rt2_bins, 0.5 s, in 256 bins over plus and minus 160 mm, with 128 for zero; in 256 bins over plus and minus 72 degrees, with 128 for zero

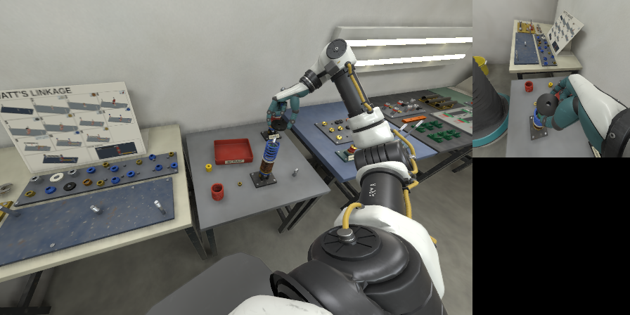R 406 -430 319, -29 30 -91, 72 70 0, 33, tips 15 13 124, 15 78 126, 6 44 65, -10 41 57, -21 40 52. Base. Head -32 43. Camera 105 -50 636, 56 -39 -74, -53 -85 4

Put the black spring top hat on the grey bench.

0 158 85 70 128 128 105 206 128 128 128 128 128 128 128 128 127 127 128 127 128 129 127 128 128 128 128 128
